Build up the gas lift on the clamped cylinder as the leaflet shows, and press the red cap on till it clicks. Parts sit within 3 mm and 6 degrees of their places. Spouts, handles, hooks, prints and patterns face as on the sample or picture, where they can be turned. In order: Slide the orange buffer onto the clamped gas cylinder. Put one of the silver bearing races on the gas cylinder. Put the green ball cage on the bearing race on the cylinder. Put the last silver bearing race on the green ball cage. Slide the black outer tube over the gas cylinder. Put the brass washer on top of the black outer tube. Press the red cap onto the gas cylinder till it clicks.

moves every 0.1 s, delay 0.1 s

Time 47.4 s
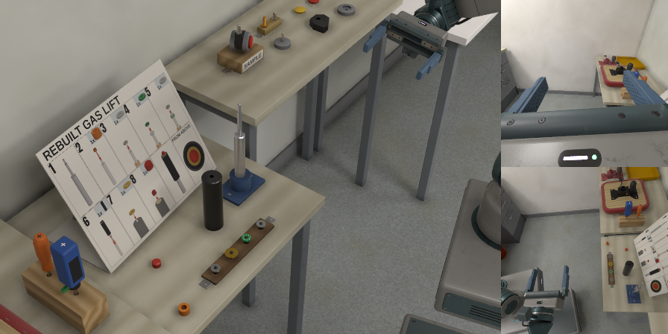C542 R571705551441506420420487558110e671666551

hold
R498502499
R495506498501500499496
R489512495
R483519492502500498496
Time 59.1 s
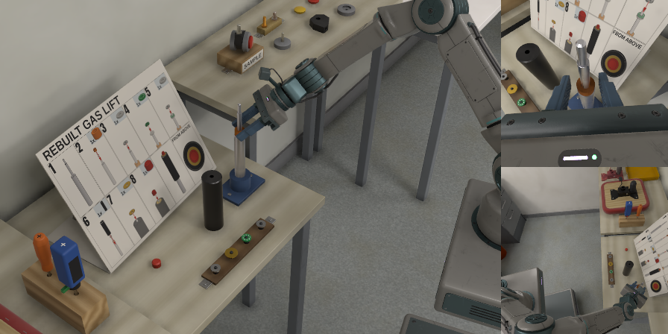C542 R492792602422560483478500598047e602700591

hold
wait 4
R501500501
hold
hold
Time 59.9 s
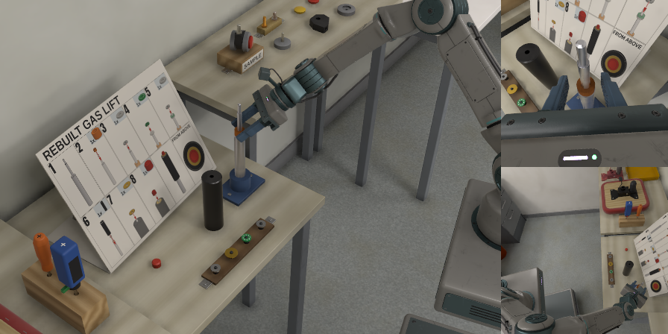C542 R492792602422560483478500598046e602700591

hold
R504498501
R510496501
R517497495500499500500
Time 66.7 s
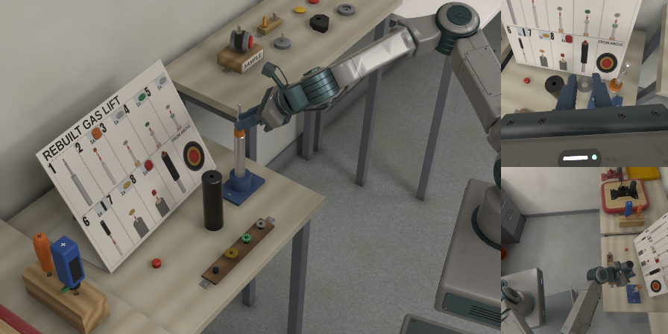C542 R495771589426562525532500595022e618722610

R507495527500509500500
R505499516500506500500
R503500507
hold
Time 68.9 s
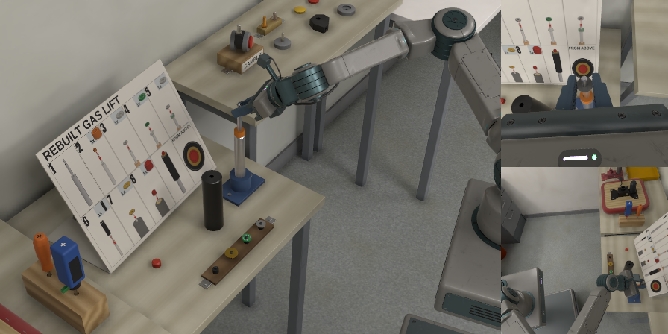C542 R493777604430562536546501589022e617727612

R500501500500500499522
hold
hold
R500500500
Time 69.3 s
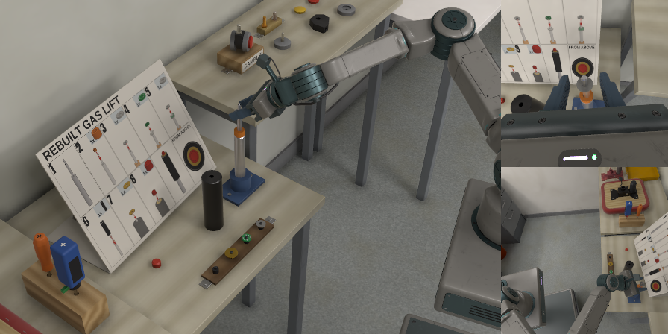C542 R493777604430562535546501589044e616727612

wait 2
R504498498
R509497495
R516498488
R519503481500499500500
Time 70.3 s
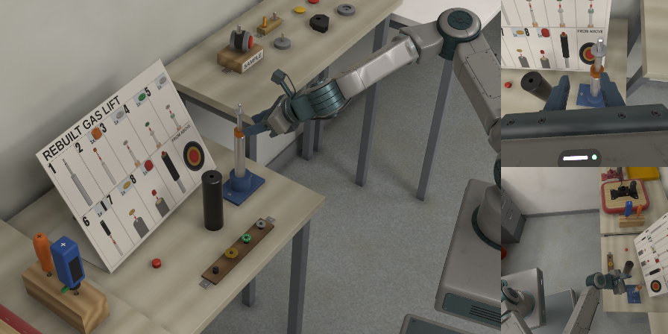C542 R501783592429562533542501591044e619729613

R501538464500494500500
R501538464500494500500
R501538463500494500500
R501538463500494500500
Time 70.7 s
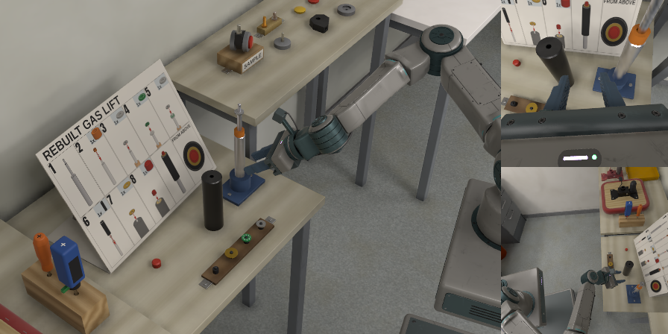C542 R501799576426562526534500594044e612740613

R502538464500495499500
R502536466500495499500
R501532470500495500500
R501526475499496500500e489526494
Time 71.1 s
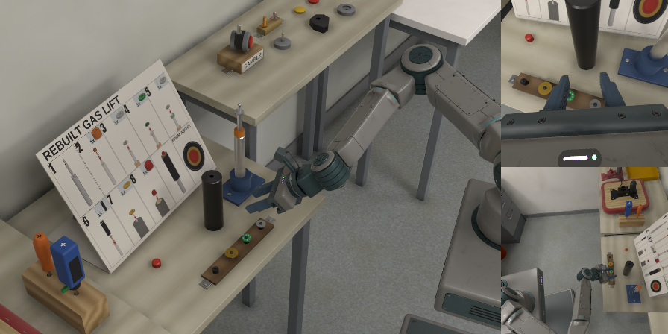C542 R502816561425563521526499597044e603752611

R501517483499497500500
R501510490500498500500
R500505496
hold
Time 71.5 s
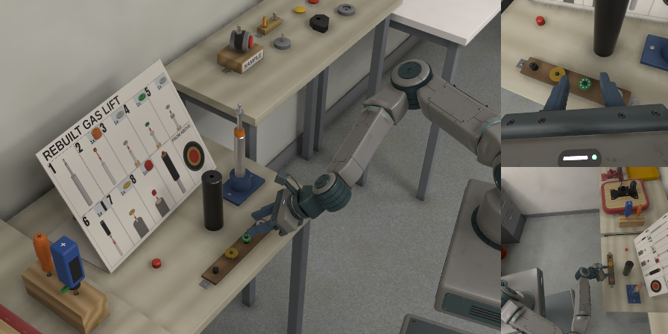C542 R502824553424563517521500598044e599760609

hold
hold
R499503501
R497507501
R494513501
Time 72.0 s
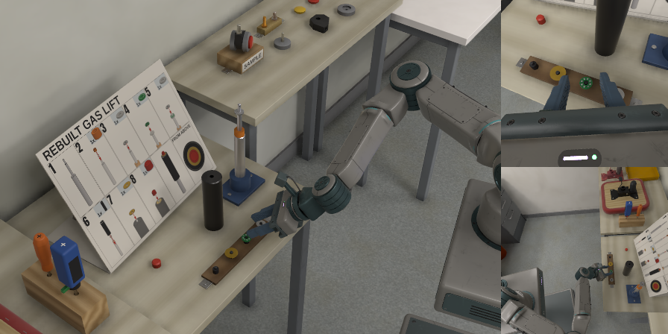C542 R502825552424563517521500598044e599761608

R492517502
R493516502
R494513502
R496510501
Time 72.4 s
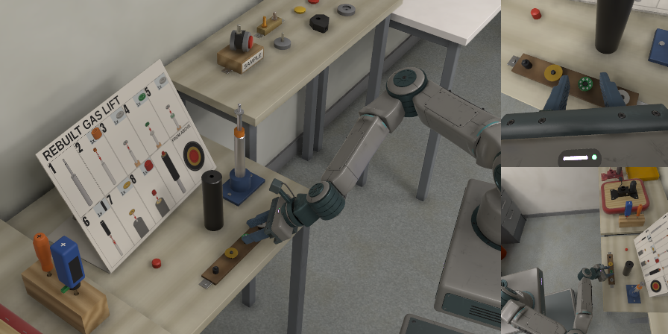C542 R499831553424563517521500598044e597765607

R496508501
hold
hold
R500500500500500500468
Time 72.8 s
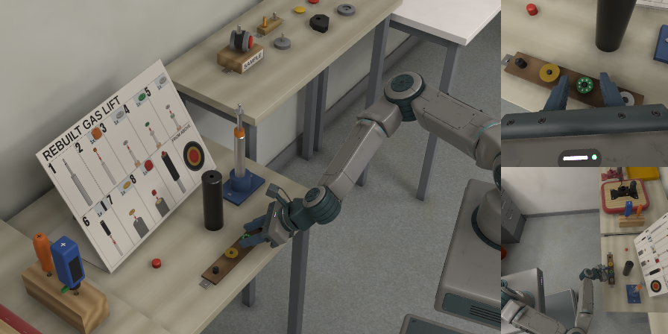C542 R497835554424563517521500598044e597767606

hold
hold
hold
hold
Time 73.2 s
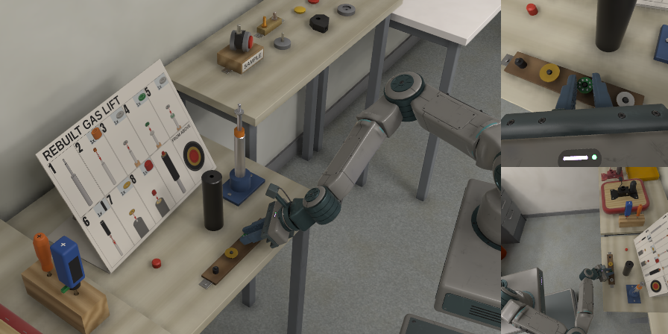C542 R497835554424563517521500598022e597767606

hold
R500495500
R500488500
R501480502
R501473506500501500500
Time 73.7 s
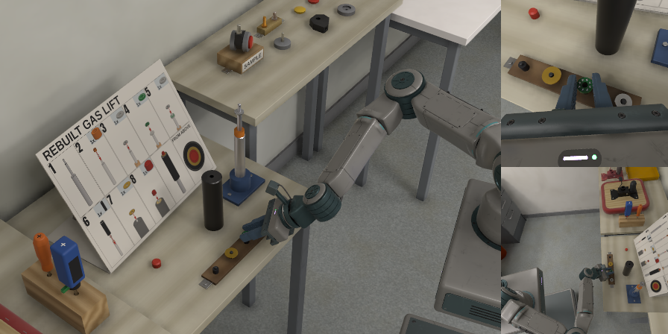C542 R497831554424563517521500598022e597766606

R500466513500503500500
R500462520500504500500e511471508
R501458525500504500500
R501455527500505500500
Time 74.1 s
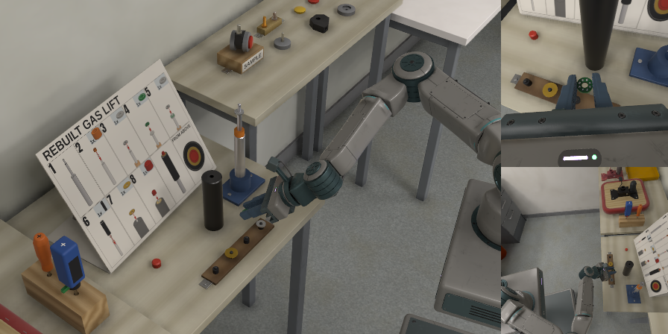C542 R497816560425563520525500597022e600755609

R501454527500505500500e518466506
R501455527500505500500e518468504
R501455528500505500500e518466502
R501455528501505500500e517467500
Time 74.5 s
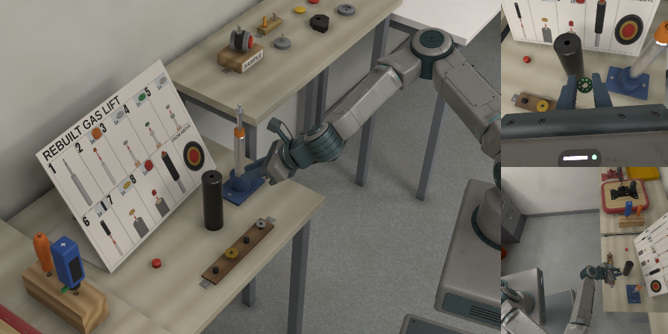C542 R498796572426563525532500595022e607740611

R501455528501505500500e517470499
R501455528500505500500e517472498
R501457530500505500500e517473497
R501462533500505500500e517478498
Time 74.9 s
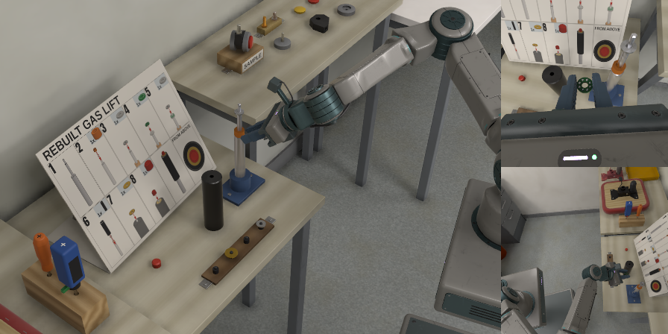C542 R499777584429563531539500592022e615726611

R501473534500504500500e514487499
R501484533500504500500e512494501
R501493524500503500500e507499501
R500498515501502500500
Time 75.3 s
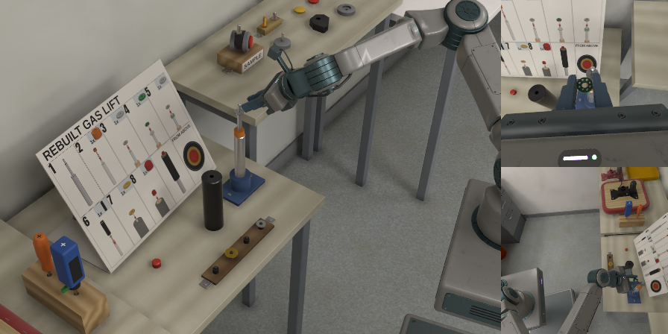C542 R499766599431563535545500589022e621720610

R500500507
hold
hold
hold
R497501501
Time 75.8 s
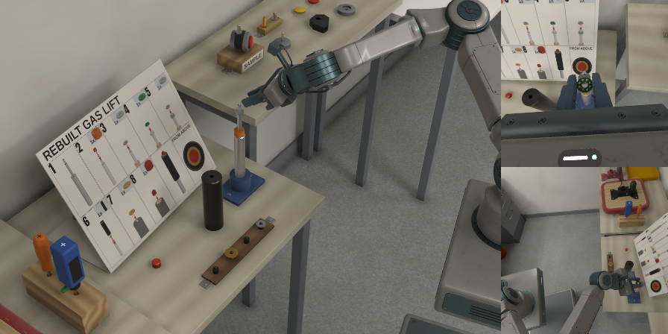C542 R499766601431563536546499589022e622720611

R493501503499500500500
R488502505
R486503506
R489505505499500501500
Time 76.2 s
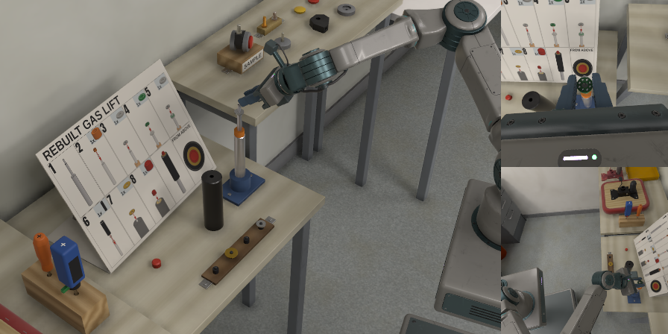C542 R496767602431563535546500589022e620720610

R493505503
R497506502
R499508500
R500510500
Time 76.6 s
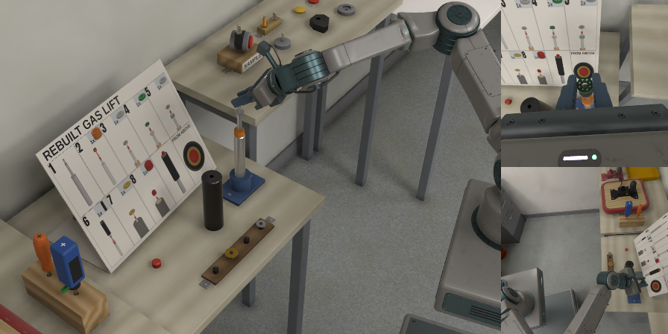C542 R493769604431563535546501589022e617723610

R501512500
R500511500
R500508500
Re500505502
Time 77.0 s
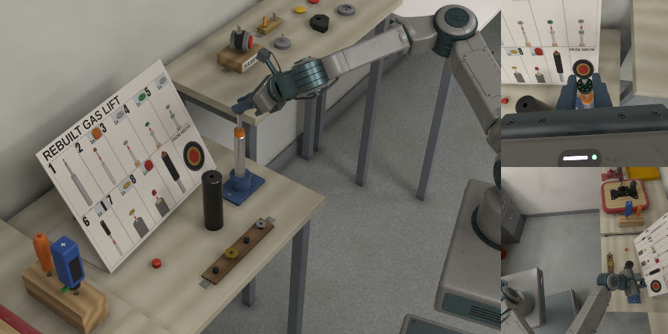C542 R493774604431563535546501589022e617725611

hold
hold
hold
R500501500500500500522
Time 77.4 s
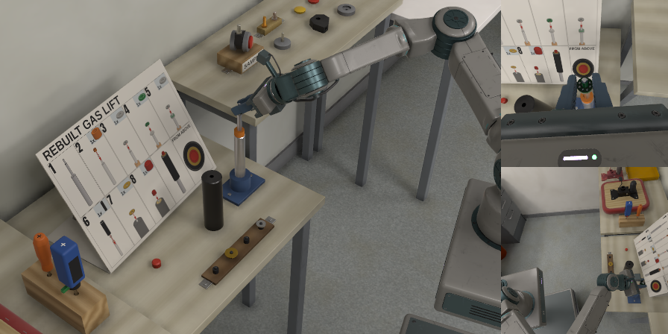C542 R493775604431563535546501589022e617726612

hold
hold
R500499500
hold
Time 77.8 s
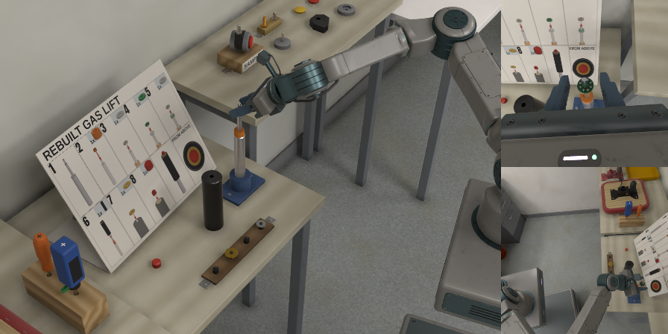C542 R493775604431563535546501589044e617726612

hold
R500500500
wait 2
R504499498
R509498495
R516498490
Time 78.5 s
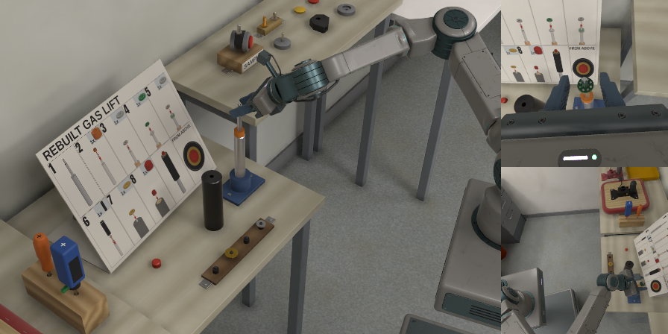C542 R493775604431563535546501589044e617726612

R520502484
R518515477500501499500e503505502
R513529473500502499500e493515503
R509538472e487520502
